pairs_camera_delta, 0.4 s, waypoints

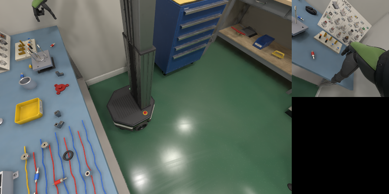R -707 -559 864, -7 54 84, -88 36 -30, 62, tips 15 -6 124, 15 99 125, 6 44 75, -10 40 67. Base. Camera 1417, 2 -55 -83

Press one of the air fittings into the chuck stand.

position x=-57 y=-41 z=+9 rotation rx=+2.4 ry=-3.0 rz=+13.5 grip=-28 thumb thumb_x=+0 thumb_y=+20 thumb_z=+0 index index_x=+0 index_y=-20 index_z=+0 middle middle_x=+0 middle_y=-1 middle_z=+0 ring ring_x=+0 ring_y=+0 ring_z=+0 | base forward=+0 left=+0 turn_left=+0.0
